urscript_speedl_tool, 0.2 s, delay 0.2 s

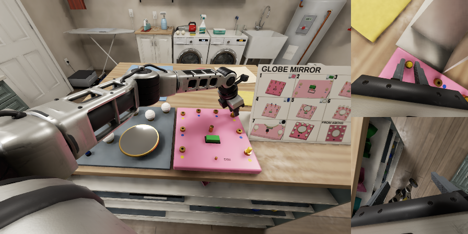R 464 338 -66, 15 98 9, 53 0 -85, 110. L 270 395 462, 47 87 15, 29 0 -96, 24. Base. Head 28 43. Camera 1354, 0 68 73, 100 0 0

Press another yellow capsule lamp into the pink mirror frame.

speedl(in_tool([0.000, 0.000, 0.000, 0.00, 0.00, 0.00]), a=5) # right
rq_move(0) # right
speedl(in_tool([0.006, -0.012, -0.089, 0.00, 0.00, 0.00]), a=5) # left
rq_move(198) # left
set_base([0.000, 0.000, 0.00])
set_head([0.00, 0.00])
